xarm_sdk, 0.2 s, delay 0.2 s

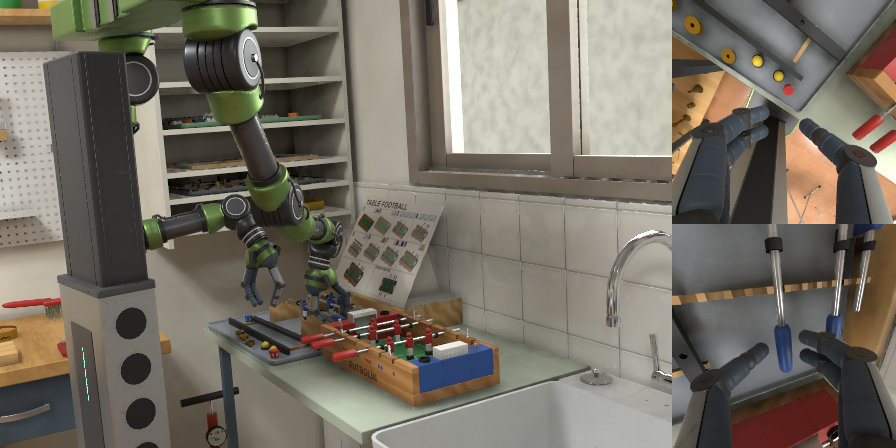R 539 90 66, 35 -5 -94, 93 -13 35, 33, tips 0 -26 145, 12 24 146, -12 25 146. L 312 80 156, 0 -1 -100, 36 -93 1, 33, tips 0 26 146, 12 -25 147, -12 -25 146. Base. Camera -653 -1521 589, 60 79 -13, 79 -61 -7
right.set_servo_cartesian([539.1, 90.2, 65.8, 159.6, 0.2, 81.8])
right.set_gripper_position(222)
right.move_thumb(0.0, -25.6, 145.4)
right.move_index(11.5, 24.4, 146.4)
right.move_middle(-11.5, 24.5, 146.3)
left.set_servo_cartesian([312.4, 80.1, 156.4, 179.7, 0.1, 21.1])
left.set_gripper_position(224)
left.move_thumb(0.0, 25.8, 145.8)
left.move_index(11.5, -24.5, 146.6)
left.move_middle(-11.5, -24.6, 146.3)
base.move(0.0, 0.0, 0.0)

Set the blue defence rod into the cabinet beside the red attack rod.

right.set_servo_cartesian([538.8, 90.6, 63.6, 159.5, 0.1, 81.9])
right.set_gripper_position(155)
right.move_thumb(0.0, -17.6, 145.3)
right.move_index(11.5, 16.9, 146.4)
right.move_middle(-11.5, 17.5, 146.3)
left.set_servo_cartesian([312.1, 80.0, 156.4, 179.7, 0.1, 21.1])
left.move_thumb(0.0, 25.9, 145.8)
left.move_index(11.5, -24.6, 146.6)
left.move_middle(-11.5, -24.5, 147.1)
base.move(-0.1, -0.1, 0.0)
